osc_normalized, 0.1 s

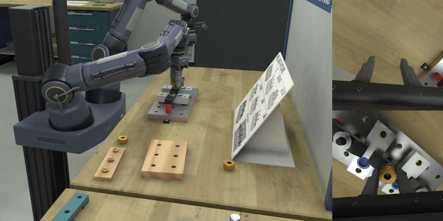R 381 170 102, 0 -1 -100, -71 71 0, 32. L 362 518 132, 0 0 -100, 50 -87 0, 49. Base. Camera 695 -1230 559, -23 90 -38, 97 25 1

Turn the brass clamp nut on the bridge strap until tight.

[0.000, 0.000, 0.000, 0.000, 0.000, -0.306, 0.65, 0.000, 0.000, 0.000, 0.000, 0.000, 0.000, 0.10, 0.000, 0.000, 0.000]
